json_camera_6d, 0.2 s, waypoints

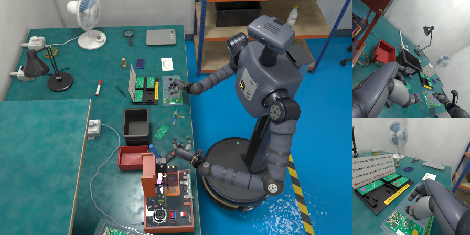R -36 -168 1958, -59 46 66, -28 -89 36, 3, tips 15 33 124, 16 60 125, 6 43 74, -10 40 66, -21 39 60. L 27 109 1607, -5 -72 69, 99 -12 -5, 27, tips 15 -17 124, 15 -76 125, 6 -43 74, -10 -41 66, -21 -39 59. Base. Camera 1542, 0 -59 -81
{"right": {"position": [-0.036, -0.168, 1.958], "rotation": [-0.757, -0.027, -0.653, -0.282, -0.888, 0.363], "gripper": 0.003, "thumb": [0.015, 0.033, 0.124], "index": [0.016, 0.060, 0.125], "middle": [0.006, 0.043, 0.074], "ring": [-0.010, 0.040, 0.066], "little": [-0.021, 0.039, 0.060]}, "left": {"position": [0.027, 0.109, 1.607], "rotation": [-0.123, -0.684, -0.719, 0.991, -0.124, -0.052], "gripper": 0.027, "thumb": [0.015, -0.017, 0.124], "index": [0.015, -0.076, 0.125], "middle": [0.006, -0.043, 0.074], "ring": [-0.010, -0.041, 0.066], "little": [-0.021, -0.039, 0.059]}, "base": [0.000, 0.000, 0.000]}

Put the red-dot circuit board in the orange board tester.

{"right": {"position": [-0.046, -0.182, 1.967], "rotation": [-0.693, 0.097, -0.715, -0.376, -0.894, 0.243], "gripper": 0.000, "thumb": [0.015, 0.040, 0.122], "index": [0.017, 0.052, 0.123], "middle": [0.006, 0.043, 0.073], "ring": [-0.010, 0.040, 0.065], "little": [-0.021, 0.039, 0.059]}, "left": {"position": [0.027, 0.109, 1.607], "rotation": [-0.123, -0.684, -0.719, 0.991, -0.124, -0.052], "gripper": 0.027, "thumb": [0.015, -0.018, 0.124], "index": [0.015, -0.076, 0.125], "middle": [0.007, -0.043, 0.075], "ring": [-0.010, -0.041, 0.066], "little": [-0.021, -0.039, 0.059]}, "base": [0.000, 0.000, 0.000]}
